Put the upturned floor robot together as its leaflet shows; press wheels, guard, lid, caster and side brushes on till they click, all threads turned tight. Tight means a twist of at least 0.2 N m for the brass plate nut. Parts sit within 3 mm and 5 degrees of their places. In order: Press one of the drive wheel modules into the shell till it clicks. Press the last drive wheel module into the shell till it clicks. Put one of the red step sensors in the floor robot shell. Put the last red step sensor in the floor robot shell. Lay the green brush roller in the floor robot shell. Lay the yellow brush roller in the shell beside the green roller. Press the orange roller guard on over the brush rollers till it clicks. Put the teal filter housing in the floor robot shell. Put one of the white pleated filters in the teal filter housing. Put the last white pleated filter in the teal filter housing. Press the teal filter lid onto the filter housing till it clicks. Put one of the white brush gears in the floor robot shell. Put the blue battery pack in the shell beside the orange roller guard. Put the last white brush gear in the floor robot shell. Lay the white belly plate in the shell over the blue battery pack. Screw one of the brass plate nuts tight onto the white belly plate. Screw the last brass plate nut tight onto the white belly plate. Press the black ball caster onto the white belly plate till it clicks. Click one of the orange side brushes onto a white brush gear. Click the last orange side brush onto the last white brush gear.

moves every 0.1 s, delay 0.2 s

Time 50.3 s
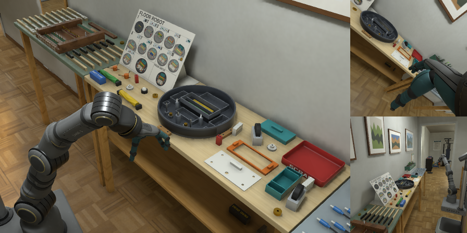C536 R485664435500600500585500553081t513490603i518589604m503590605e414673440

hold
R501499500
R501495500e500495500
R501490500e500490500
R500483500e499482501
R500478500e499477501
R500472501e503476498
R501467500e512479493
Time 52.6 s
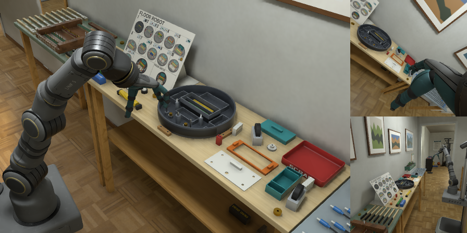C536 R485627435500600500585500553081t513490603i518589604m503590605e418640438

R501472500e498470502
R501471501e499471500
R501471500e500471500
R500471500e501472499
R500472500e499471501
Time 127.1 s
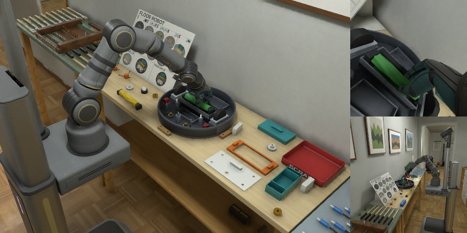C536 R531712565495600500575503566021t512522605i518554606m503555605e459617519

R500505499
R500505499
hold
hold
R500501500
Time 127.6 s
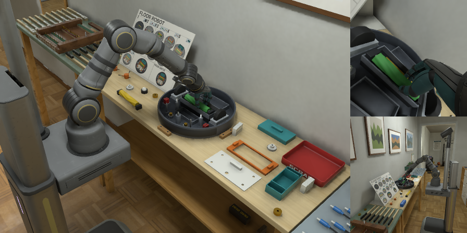C536 R531713564495600501575503566021t513522605i518554606m503555605e460617518

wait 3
Rt500506499i500496499m500498500
R501501500t501500500i500499500m500499500
Rt500499500i500501500m500501500
R500500499t500498500i500502500m500502500
R500494499t500498500i500502500m500503500
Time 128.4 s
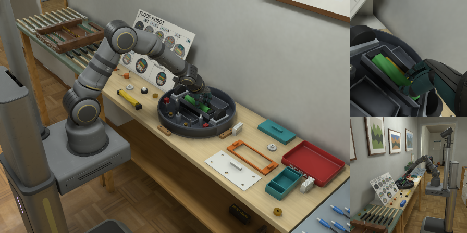C536 R531713564495600501575503566022t513521605i518555606m503555606e460617518

R498487500t500496500i500503500m500503500
R489479507t500492500i500508500m500507500
R476473514t500495500
R456477526
R441484534
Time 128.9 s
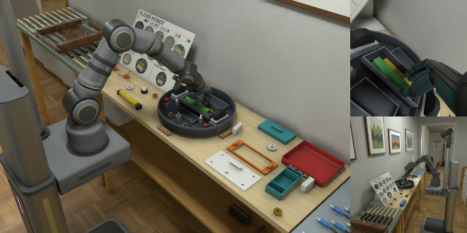C536 R530711564495600501575503566030t513517605i518559606m503560606e458616518

R431492540500501499500
R427496542
R425499543
R424499544
R424500544500501500500
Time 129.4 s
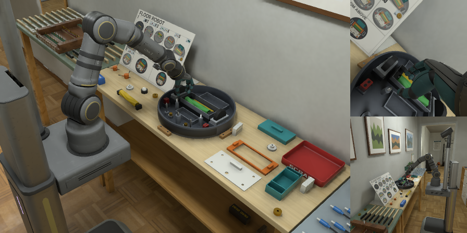C536 R508705577496600501576503565038t513514605i518565606m503564606e442610520

R423499545
R423499545500501499500
R423498545e436516517
R423498544500500499500e437520514
R423498544500500499500e440524512
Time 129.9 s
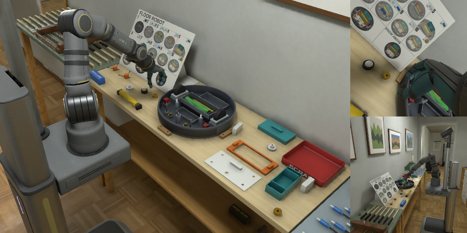C536 R479705594496600500577503564038t513514605i518565606m503564606e422611526

R423499544500500499500e446527509
R423499544
R423500543500501499500
R424500543
R424500543
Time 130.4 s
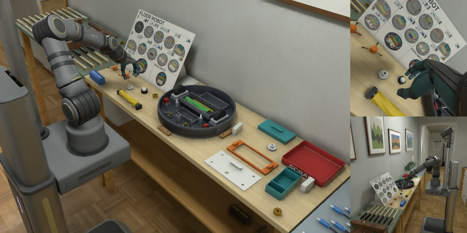C536 R449704611498600500577501564038t513514605i518565606m503564606e399620531

R425501543
R427503542500500500500
R431508539
R447515529500500500500
R464522519
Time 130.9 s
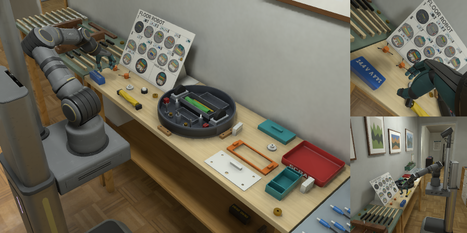C536 R419704628499600500578501563038t513514605i518565606m503564606e386633536

R482521510500500500500
R492516505
R498508502
hold
hold
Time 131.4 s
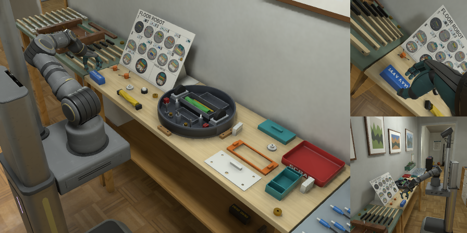C536 R405711636500600499578501562038t513514605i518565606m503564606e384644542

hold
hold
hold
hold
R502499499
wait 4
B501493500
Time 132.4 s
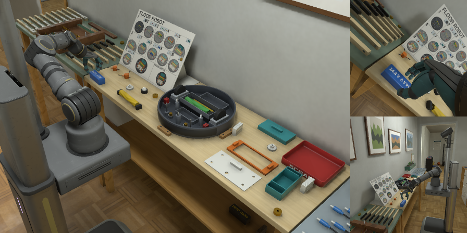C536 R405712636500600500578501563038t513514605i518565606m503564606e384645542

B503481500
B505468500
B506456501
B507446501
B509439501
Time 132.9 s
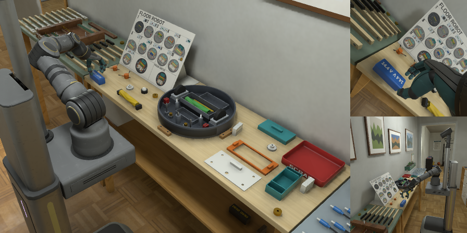C536 R412712630500600499578500563038t513514605i518565606m503564606e389644537

B510435501
B509435501
R501500500 B508437500
B508443500
B507452501
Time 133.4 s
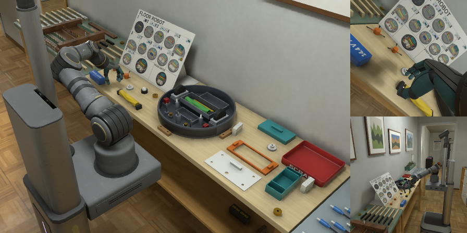C536 R435712609500600500578501563038t513514605i518565606m503564606e412645516

B506463501
B504476500
B502489500
hold
hold
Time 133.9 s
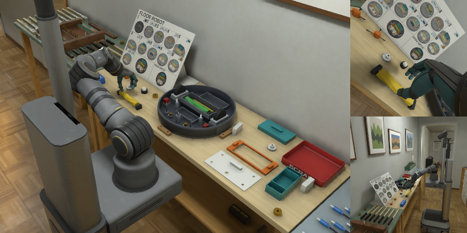C536 R451712595500600500578501563038t513514605i518565606m503564606e429645501

hold
hold
R502503499
R502509499500501500500
R502519499
